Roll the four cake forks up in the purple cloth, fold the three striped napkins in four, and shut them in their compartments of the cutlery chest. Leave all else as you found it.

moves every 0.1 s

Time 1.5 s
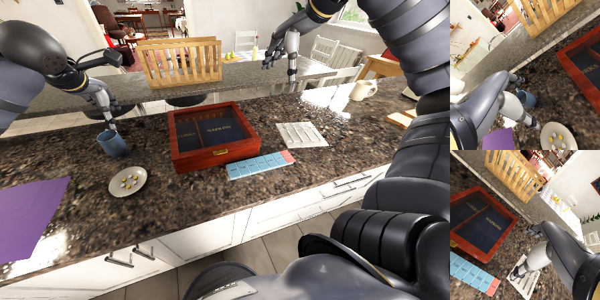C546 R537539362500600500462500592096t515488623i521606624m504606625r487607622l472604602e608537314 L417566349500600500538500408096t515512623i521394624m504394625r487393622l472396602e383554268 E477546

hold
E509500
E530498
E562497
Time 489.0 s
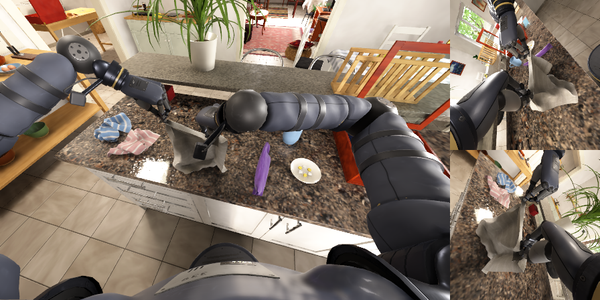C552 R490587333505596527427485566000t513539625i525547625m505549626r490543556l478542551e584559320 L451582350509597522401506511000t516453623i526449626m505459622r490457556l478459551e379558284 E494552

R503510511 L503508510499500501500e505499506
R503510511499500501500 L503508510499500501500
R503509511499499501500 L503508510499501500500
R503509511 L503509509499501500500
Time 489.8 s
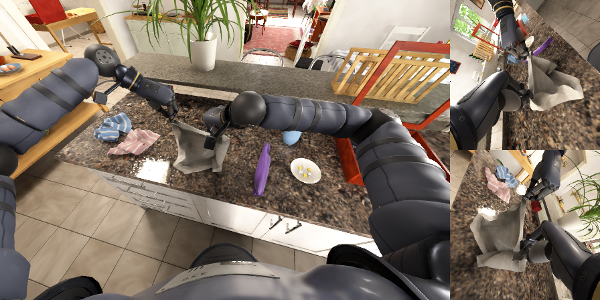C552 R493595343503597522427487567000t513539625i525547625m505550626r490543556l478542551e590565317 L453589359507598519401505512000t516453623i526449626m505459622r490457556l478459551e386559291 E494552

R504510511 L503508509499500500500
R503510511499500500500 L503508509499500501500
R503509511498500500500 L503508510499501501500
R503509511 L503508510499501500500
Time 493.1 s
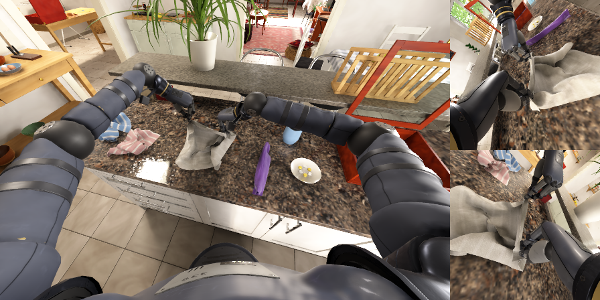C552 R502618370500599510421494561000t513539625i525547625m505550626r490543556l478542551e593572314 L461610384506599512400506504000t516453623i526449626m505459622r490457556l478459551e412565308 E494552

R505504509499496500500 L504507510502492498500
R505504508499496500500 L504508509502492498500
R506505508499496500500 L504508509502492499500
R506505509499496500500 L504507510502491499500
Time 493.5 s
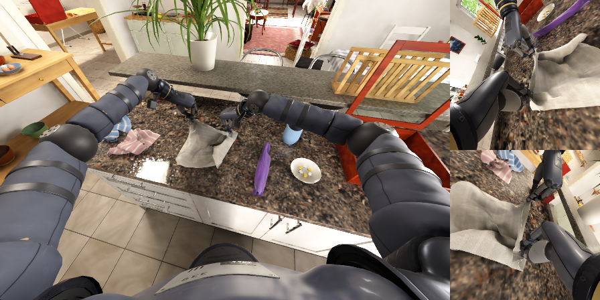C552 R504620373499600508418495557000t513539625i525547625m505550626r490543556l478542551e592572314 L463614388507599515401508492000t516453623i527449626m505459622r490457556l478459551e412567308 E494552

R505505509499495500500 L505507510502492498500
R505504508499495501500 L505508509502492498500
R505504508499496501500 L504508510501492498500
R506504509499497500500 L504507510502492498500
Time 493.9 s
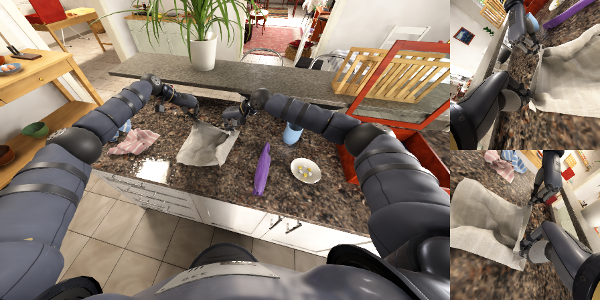C552 R506622377498600507414495551000t513539625i525547625m505550626r490543556l478542551e592573314 L465617393508598518403511480000t516453623i527449626m505459622r490457556l478459551e414570308 E494552

R506504509 L505507510502492498500
R506503508500499500500 L505507510501492498500
R505502508 L505506511501493499500
R506502509 L506505511501493499500
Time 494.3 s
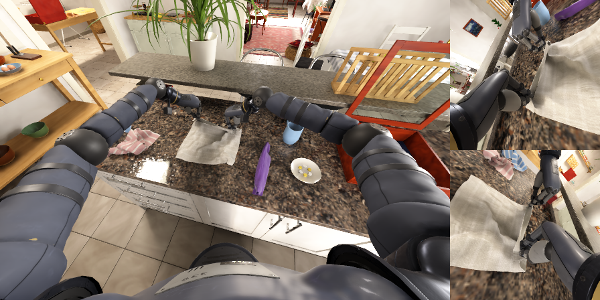C552 R508623381498600506414495550000t513539625i525547625m505550626r490543556l478542551e591574315 L467620397508598520406514470000t516453623i527448626m505459622r490457556l478459551e416571308 E494552

R506503509 L507505511501493498500
R506503509 L506505511501493498500
R506502509 L506505510501493498500
R506502509 L506505510501493499500
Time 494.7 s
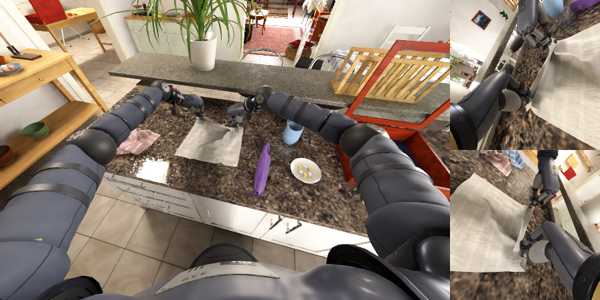C552 R511624385498600506414495550000t513539625i525547625m505550626r490543556l478542551e589574315 L470622402508597522410517460000t516453623i527448626m505459622r490457556l478459551e420573309 E494552

R506502509 L506505511501493499500
R506502509 L506504511501493498500
R506502509 L506505511500493498500
R505502509e496497503 L506505511500493498500
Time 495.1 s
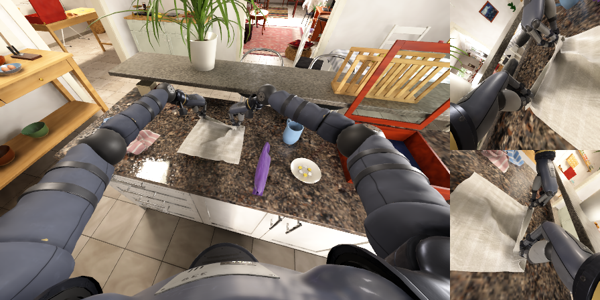C552 R514626389498600506414495550000t513539625i525547625m505550626r490543556l478542551e588575316 L473625407509597523415519451000t516454623i527448626m505459622r490457556l478459551e426573311 E494552

R506502509 L506505511501494499500
R505501507 L505504509501495499500
R503501504 L504503506501496499500
R501501502
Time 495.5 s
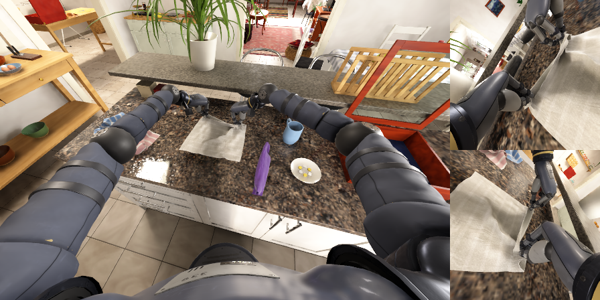C552 R515626392498600506414495550000t513539625i525547625m505550626r490543556l478542551e587574316 L475626410509597525419521445000t516454623i527448626m505459622r490457556l478459551e432573312 E494552

hold
R500500500
hold
hold
R500498498 L499498498499501500500
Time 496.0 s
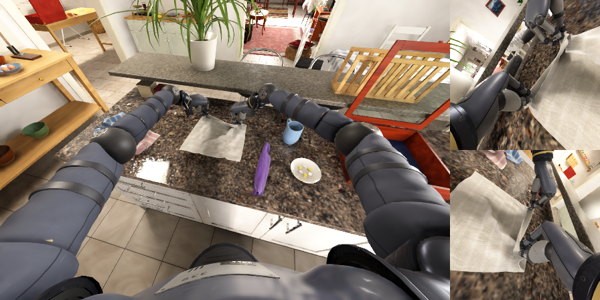C552 R515626392498600506414495550000t513539625i525547625m505550626r490543556l478542551e586574316 L475626410509596525419521445000t516454623i527448626m505459622r490457556l478459551e432574312 E494552

R499497497499500500500 L498496496498502501500
R498495495499501500500 L498494493498504501500
R498494493 L497493491498505502500
R498494493500501500500 L497491490497506502500e492491500
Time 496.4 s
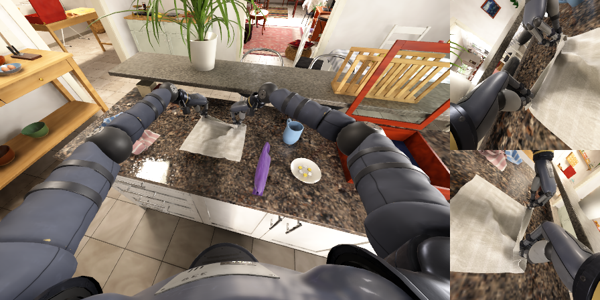C552 R515625390498600505414496551000t513539625i525547625m505550626r490543556l478542551e588574316 L474624408508597522416518449000t516454623i527448626m505459622r490457556l478459551e429572311 E494552

R498494493499502500500 L497491490496506502500
R498494494 L497491490497505501500
R498494494499501500500 L497492490497505501500
R498494493499501500500 L496491490497506501500
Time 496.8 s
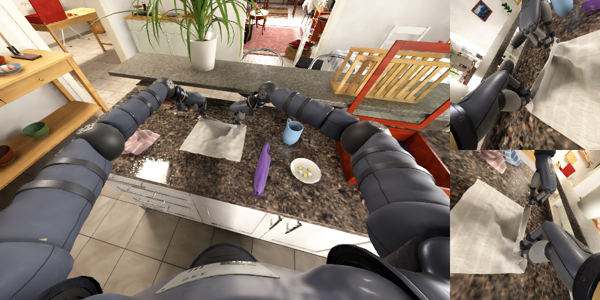C552 R514622387498600504415496553000t513539625i525547625m505550626r490543556l478542551e589572316 L472621403507598516412514455000t516453623i527449626m505459622r490457556l478459551e426570311 E494552

R498494493499501500500 L497491491497506501500
R498494493499502500500 L498492490496505502500
R498494493 L498492490496505502500
R498494493500501500500 L497492490497506502500
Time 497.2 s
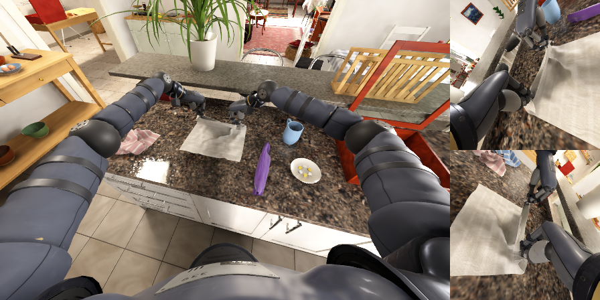C552 R513620384498600503417497555000t513539625i525547625m505550626r490543556l478542551e591571315 L471617399506599511408510462000t516453623i527449626m505459622r490457556l478459551e424567312 E494552

R498494493499501500500 L497491491497506501500
R497495493499501500500 L497492491497505501500
R498495493499502500500 L497492490497505502500
R498496492 L497492490496506502500
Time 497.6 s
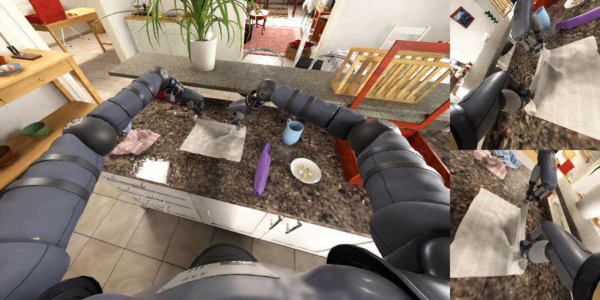C552 R512617381498600502418497557000t513539625i525547625m505550626r490543556l478542551e593570315 L470614394504600506405506470000t516453623i526449626m505459622r490457556l478459551e423565312 E494552

R498496492499501500500 L497492490496506502500
R497498492499502500500 L497494489497505501500
R497500492 L496497488497505501500
R497501491500501500500 L496501488498506501500
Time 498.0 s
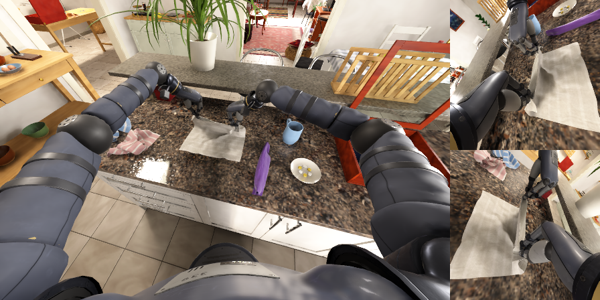C552 R511617378498600501419498559000t513539625i525547625m505550626r490543556l478542551e594570314 L468611390502600501403503477000t516453623i526449626m505459622r490457556l478459551e422564311 E494552

R497502491500501500500 L496504488499506501500
R498503492 L496506488500505500500
R498504492500501501500 L497506489500504500500
R498504493500502500500 L497506489500504500500e488502495
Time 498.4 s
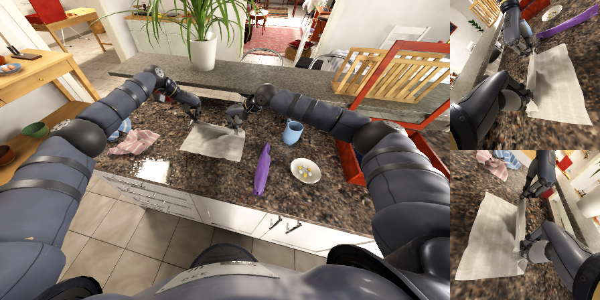C552 R510618374498600501420497560000t513539625i525547625m505550626r490543556l478542551e595571313 L467613385502600501401502485000t516453623i526449626m505459622r490457556l478459551e417566310 E494552

R497505492 L497507489500504500500
R497504492500501500500 L496507490500504500500
R498505492500501500500 L497508489499504500500
R498505493500501500500e502499499 L497507489499504500500
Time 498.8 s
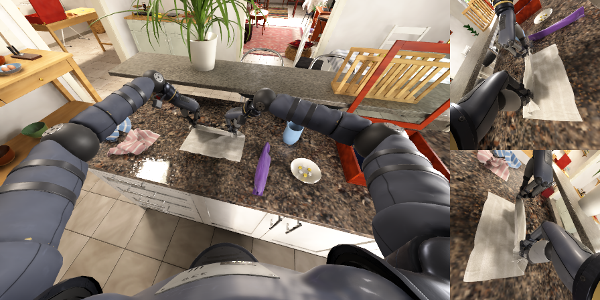C552 R509620371498600501421498562000t513539625i525547625m505550626r490543556l478542551e596572312 L465617380502600500400502491000t516453623i526449626m505459622r490457556l478459551e413567308 E494552

R498504492500501500500 L497507489500504500500
R498503493500502500500 L496507490500504500500
R498505492 L496507489500504500500
R497505492500501500500 L497507489500504500500
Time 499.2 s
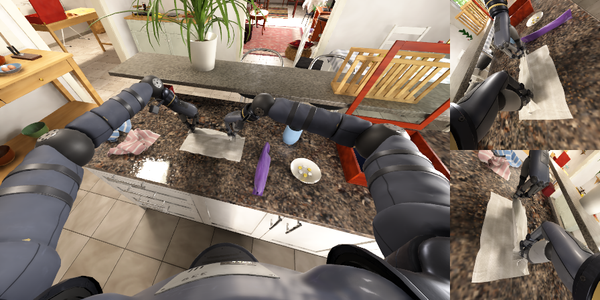C552 R508622368498600501423498563000t513539625i525547625m505550626r490543556l478542551e597572312 L464620375502600500400502497000t516453623i526449626m505459622r490457556l478459551e409570306 E494552

R498504493500501500500 L496507490500504500500
R498504492500501500500 L497507490500504500500
R498505492500501500500 L497507489500504500500
R498505492500501500500 L496507489500504500500
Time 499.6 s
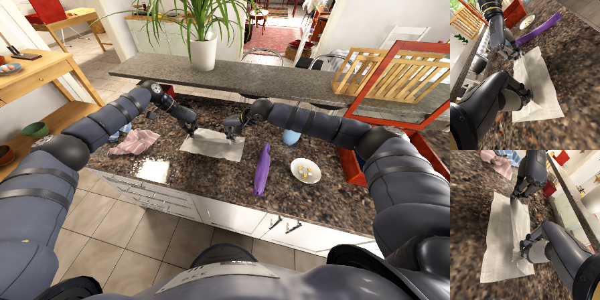C552 R506624365498600502424498565000t513539625i525547625m505550626r490543556l478542551e597573311 L462623371501600500400501503000t516453623i526449626m505459622r490457556l478459551e406572304 E494552

R498504493500501500500 L496507490500504500500
R498503494500501500500 L497506492499503500500
R499503496500501500500 L498504494499503500500
R500502498
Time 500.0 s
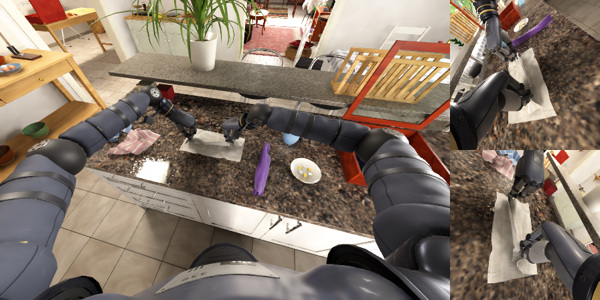C552 R506625362498600502425497566000t513539625i525547625m505550626r490543556l478542551e598574311 L461626367502600500400502508000t516453623i526449626m505459622r490457556l478459551e404573302 E494552

L500500499
L500500499
hold
hold
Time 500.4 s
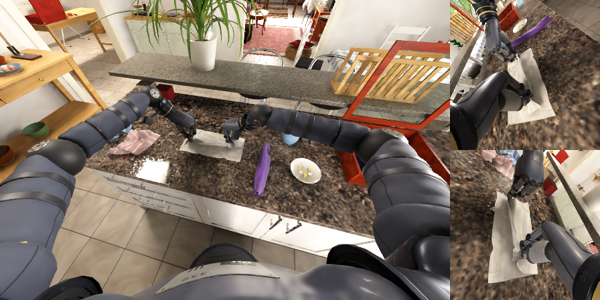C552 R506626362498600502425498566000t513539625i525547625m505550626r490543556l478542551e598574311 L461626367502600500400502508000t516453623i526449626m505459622r490457556l478459551e404573302 E494552

R500501499 L500501499
R499502497 L499502498
R499503495 L499503496500501500500
R498504494 L498504494
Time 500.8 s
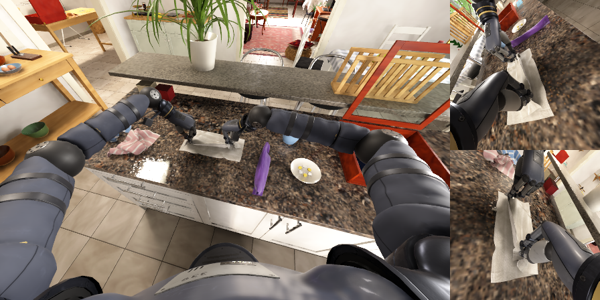C552 R505627361498600502425498566000t513539625i525547625m505550626r490543556l478542551e598575310 L461627366502600500400502509000t516453623i526449626m505459622r490457556l478459551e403574301 E494552

R498505494 L498505494500501500500
R498504494 L498505494500501500500
R499504494 L499505494
R499505494 L499505494500501500500
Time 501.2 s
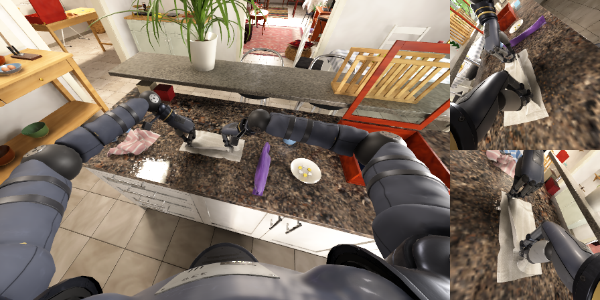C552 R505629358498600502425497566000t513539625i525547625m505550626r490543556l478542551e598576310 L460629363502600500401502510000t516453623i526449626m505459622r490457556l478459551e401575300 E494552

R498505493 L498505495500502500500
R498505493 L498505495e495499496
R499505494 L498505494
R499505494 L498504494500501499500
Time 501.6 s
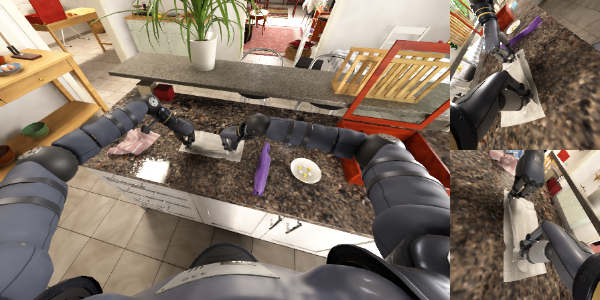C552 R504631355498600502425497566000t513539625i525547625m505550626r490543556l478542551e598578309 L459631361502600500401502512000t516453623i526449626m505459622r490457556l478459551e399575298 E494552

R499503495 L499504495
R499502496 L499503497500501500500
hold
R500501499
